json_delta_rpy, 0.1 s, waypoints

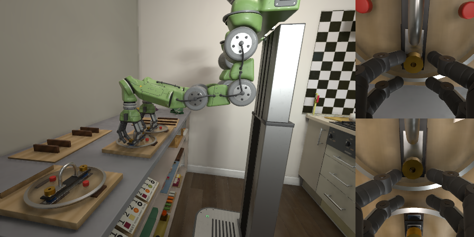R 540 -27 63, 0 0 -100, -100 -4 0, 28, tips 19 -22 147, 18 22 147, -18 22 147, -18 -22 146. L 537 193 63, 0 0 -100, -100 -3 0, 24, tips 18 22 147, 18 -18 145, -18 -22 146, -18 22 146. Base. Camera 161 905 344, 20 -96 -22, -98 -21 3

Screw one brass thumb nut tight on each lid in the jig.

{"right": {"position": {"x": -4.9, "y": -7.7, "z": -2.4}, "rotation": {"roll": -0.1, "pitch": -0.1, "yaw": 21.1}, "thumb": {"thumb_x": 0.2, "thumb_y": 0.9, "thumb_z": -0.8}, "index": {"index_x": 0.0, "index_y": -0.2, "index_z": 0.0}, "middle": {"middle_x": 0.0, "middle_y": -1.7, "middle_z": -0.5}, "ring": {"ring_x": 0.0, "ring_y": 0.6, "ring_z": -0.5}}, "left": {"position": {"x": -6.9, "y": 6.2, "z": -2.6}, "rotation": {"roll": 0.0, "pitch": 0.1, "yaw": 21.1}, "thumb": {"thumb_x": -0.4, "thumb_y": -1.3, "thumb_z": 0.1}, "index": {"index_x": 0.0, "index_y": -0.7, "index_z": -0.1}, "middle": {"middle_x": 0.0, "middle_y": 0.4, "middle_z": 0.0}, "ring": {"ring_x": 0.0, "ring_y": -1.5, "ring_z": 0.1}}, "base": {"forward": -0.4, "left": 0.0, "turn_left": 0.0}}
